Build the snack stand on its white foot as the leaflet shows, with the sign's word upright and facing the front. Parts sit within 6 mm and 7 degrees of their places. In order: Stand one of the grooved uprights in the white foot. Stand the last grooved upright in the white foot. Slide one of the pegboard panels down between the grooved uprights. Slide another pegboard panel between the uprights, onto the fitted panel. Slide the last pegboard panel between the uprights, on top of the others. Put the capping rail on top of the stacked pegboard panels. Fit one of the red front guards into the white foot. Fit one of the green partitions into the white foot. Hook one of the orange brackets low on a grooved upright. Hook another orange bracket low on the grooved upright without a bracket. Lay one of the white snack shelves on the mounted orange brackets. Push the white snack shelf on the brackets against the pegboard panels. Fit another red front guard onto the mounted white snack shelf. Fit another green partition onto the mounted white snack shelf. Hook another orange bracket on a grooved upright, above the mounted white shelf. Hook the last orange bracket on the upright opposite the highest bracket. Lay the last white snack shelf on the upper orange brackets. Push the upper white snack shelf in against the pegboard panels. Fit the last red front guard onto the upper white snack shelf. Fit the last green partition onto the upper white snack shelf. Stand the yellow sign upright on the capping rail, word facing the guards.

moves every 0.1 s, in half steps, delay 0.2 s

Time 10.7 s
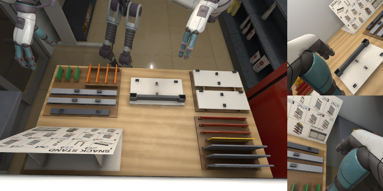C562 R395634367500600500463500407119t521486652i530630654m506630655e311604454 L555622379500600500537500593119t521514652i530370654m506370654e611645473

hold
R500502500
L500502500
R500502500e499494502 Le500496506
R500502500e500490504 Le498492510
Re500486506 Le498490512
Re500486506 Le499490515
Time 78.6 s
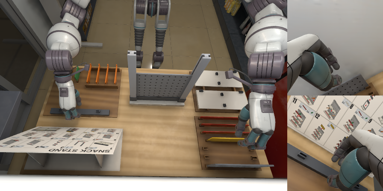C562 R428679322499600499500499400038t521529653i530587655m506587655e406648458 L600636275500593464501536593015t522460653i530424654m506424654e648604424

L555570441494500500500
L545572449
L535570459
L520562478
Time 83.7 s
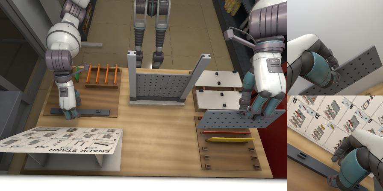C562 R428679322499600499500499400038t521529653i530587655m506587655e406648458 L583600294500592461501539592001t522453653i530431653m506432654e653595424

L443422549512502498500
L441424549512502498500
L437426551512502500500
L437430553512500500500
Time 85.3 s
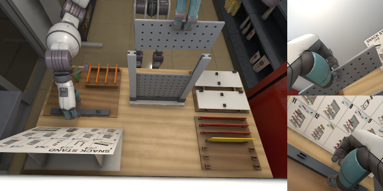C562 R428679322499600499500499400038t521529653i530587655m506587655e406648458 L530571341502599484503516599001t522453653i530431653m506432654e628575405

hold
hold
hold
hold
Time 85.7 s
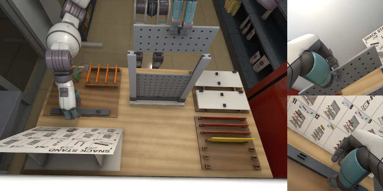C562 R428679322499600499500499400038t521529653i530587655m506587655e406648458 L530573342502599484503516599001t522453653i530431653m506432654e628576405

hold
L502502500502502500500
L502506500
L504508500504504502500
L504510500t502481493i499509497m500507496
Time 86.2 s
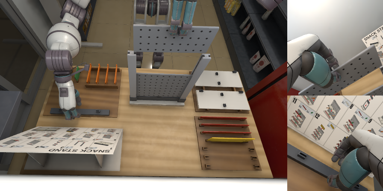C562 R428679322499600499500499400038t521529653i530587655m506587655e406648458 L530574341501599485504515599001t522453653i530431653m506432654e629577405

L502510500502502500500
L500510500
L500508500
L500510500
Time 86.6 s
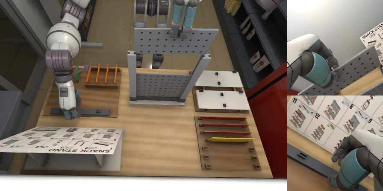C562 R428679322499600499500499400038t521529653i530587655m506587655e406648458 L531576342501599487506513599001t522453653i530430653m506432653e629579406

L500510500
L500514500
L500498498
R500500498 L500498498
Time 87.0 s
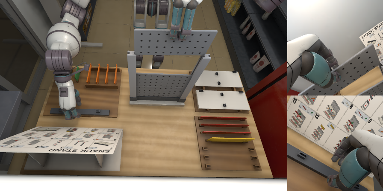C562 R428679322499600499500499400038t521529653i530587655m506587655e406648458 L531577342500599486506514599001t522452653i529430654m506432653e630579406

hold
hold
hold
hold
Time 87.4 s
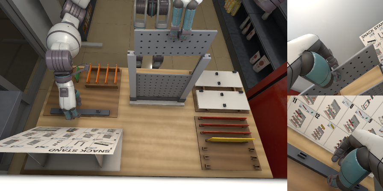C562 R428679322499600499500499400038t521529653i530587655m506587655e406648458 L531577341501599487506513599001t522452653i529430654m506432653e629579406

L500490500
L500482500
hold
L498494500
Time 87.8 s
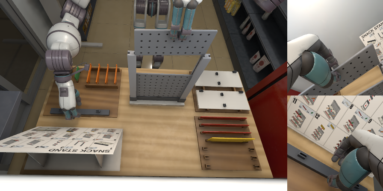C562 R428679322499600499500499400038t521529653i530587655m506587655e406648458 L531576342501599487506513599001t522452653i529430654m506432653e629578406

hold
L500498500
L500500500500502500500
L500502500502506502500
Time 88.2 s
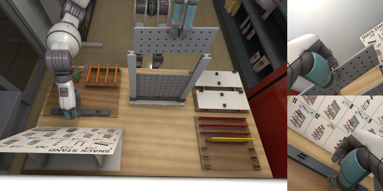C562 R428679322499600499500499400038t521529653i530587655m506587655e406648458 L531575342501599487506513599001t522452653i529430654m506432653e629578406

L500504500504508502500
L500504500504506502500
L500506498502504500500
L500508500
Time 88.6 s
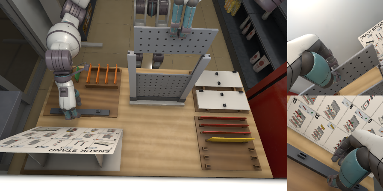C562 R428679322499600499500499400038t521529653i530587655m506587655e406648458 L530576342499599489510511599001t522452653i529430654m506432653e630579406

L500510500
L500508500
L500508500
L500508500t500482494m500506498
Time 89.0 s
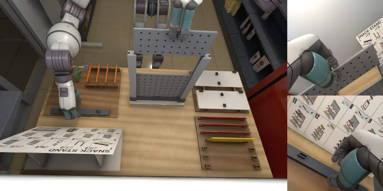C562 R428679322499600499500499400038t521529653i530587655m506587655e406648458 L530578341499599489511511599001t522452653i529430654m506432653e630580406

L500508500
L500504500
hold
hold
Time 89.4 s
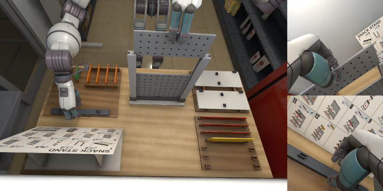C562 R428679322499600499500499400038t521529653i530587655m506587655e406648458 L530580341499599489511511599001t522452653i529430654m505432654e630581407

R500510500 L500522500
R500520500 L500546500
R500526502 L500574500e514538514
R500522500 L500584500e516540516
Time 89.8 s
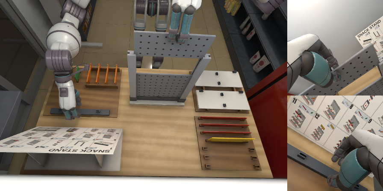C562 R428680322499600499500499400038t521529653i530587655m506587655e407649458 L530583341499599489511511599001t522452653i529430654m505432654e631584408

R500522500 L500582500498500500500
R500522502502502502500 L498572500
R500510500 L498548500
R500502500500500500500 L500530500
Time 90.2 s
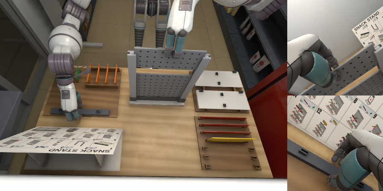C562 R428685322499600500500500400038t521529653i530587655m506587655e408650459 L530600341500599489511511599001t522452653i529430654m505432654e634593411

L500516500
hold
hold
L500500500
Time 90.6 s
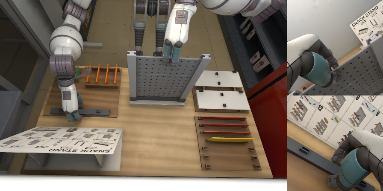C562 R428686322499600500499500400038t521529653i530587655m506587655e408650459 L530606341500599488511512599001t522452653i529430654m505432654e634596412

Rt500502500i500498500m500497499 L500502500500500498500t500486495i500508497m501505498
Rt500505500i500495500m500494499 Lt500495498i500503499m500502499
Rt500509500 Lt500501500i500499500m500499500
Rt500504500i500495500m500495500
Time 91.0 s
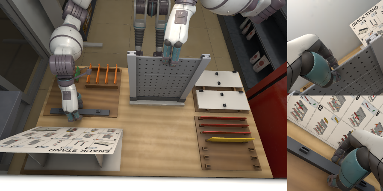C562 R428686322499600500499500400033t521531653i530585655m506584654e408650459 L530606341501599488511511599002t522453653i530429654m506432654e634595412

Rt500503500i500495500m500501500 Li500499500m500499500
Rt500499500i500499500m500501500 Lt500501500i500499500m500499500
Rt501509498i499495498m500497499 Lt500503500i500497500m500497500
Rt502519495i499489496m500493498 Lt500505500i500495500m500495500
Rt503526492i499484495m500491497 Li500497500m500496500
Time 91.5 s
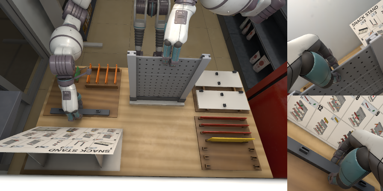C562 R428686322499600500499500400027t521534653i530581655m506582654e408650459 L530606341501599488511511599007t522455653i530427654m505429654e634595412

Rt502524492 Lm500497500
R500496498t502524492i500484495 L500496500
R500478500 L500482500t499501500i500501500
R504454506 L500464500
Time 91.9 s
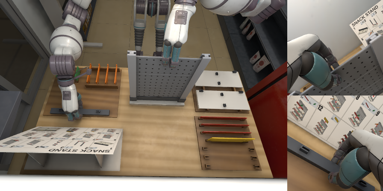C562 R428686322499600500499500400023t522537653i529580654m506581654e408650459 L530606341501599488511511599014t522459653i530424654m505425654e634595411

R510430520 L502454500
R521416538 L506452500e500470494
R527410552500500500500 L522450494e510468498
R533410559 L544444481e522468506
